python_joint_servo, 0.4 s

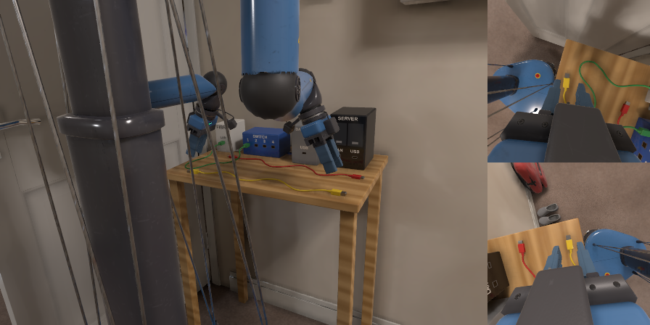R joints -14 -16 108 -23 -99 104, 325 -245 79, -1 -40 -91, -100 4 0, 33. L joints -23 -13 106 -21 -104 116, 318 199 78, -5 41 -91, 99 12 0, 33. Torso joints 801. Base. Camera -493 -494 369, 80 51 -31, 52 -85 -6
right.servo_j([-0.239, -0.275, 1.891, -0.406, -1.722, 1.810])
right.gripper.move(0.033)
left.servo_j([-0.404, -0.234, 1.854, -0.373, -1.822, 2.033])
left.gripper.move(0.033)
torso.move(0.801)
base.move(0.000, 0.000, 0.000)

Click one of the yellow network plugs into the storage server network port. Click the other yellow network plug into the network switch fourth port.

right.servo_j([-0.239, -0.268, 1.866, -0.406, -1.713, 1.828])
left.servo_j([-0.402, -0.231, 1.834, -0.372, -1.807, 2.046])
